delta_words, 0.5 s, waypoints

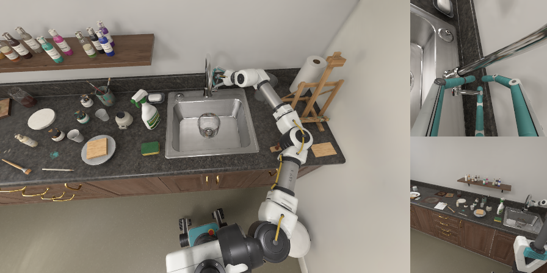R 51 715 806, -49 57 66, 52 -41 74, 22, tips 0 -16 200, 13 8 199, -15 13 201. Base. Camera 1776, 0 88 48, 100 0 0

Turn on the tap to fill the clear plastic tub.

R right 2 down 7 near 37 tipaway 0 close 12t500500500i500500500m504495498
